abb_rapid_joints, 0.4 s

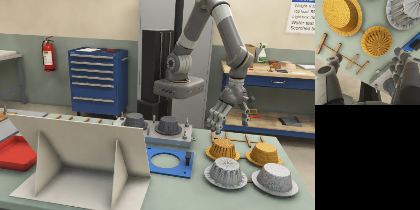R joints 17 23 -15 112 -6 54 68, 486 -248 133, -1 0 -100, -48 -88 0, 147, tips 0 -86 176, 30 84 178, 0 84 178, -30 84 179. Torso joints 780. Base. Camera 824 -1255 549, -55 77 -32, 80 60 4
MoveAbsJ [17.5,23.4,-14.9,111.7,-6.5,53.9,67.8], vmax, fine, tool0;
g_MoveTo 147.1;
Set_thumb [0.0,-86.0,176.0];
Set_index [30.3,83.7,178.2];
Set_middle [0.0,84.4,178.0];
Set_ring [-30.3,84.1,178.5];
Set_torso [779.7];
Set_base [0.0,0.0,0.0];

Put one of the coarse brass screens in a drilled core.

MoveAbsJ [13.6,34.4,-13.5,96.5,-5.9,58.6,71.8], vmax, fine, tool0;
g_MoveTo 146.9;
Set_thumb [0.0,-86.7,176.1];
Set_index [30.3,83.0,178.9];
Set_middle [0.0,84.3,178.0];
Set_ring [-30.3,83.4,178.6];
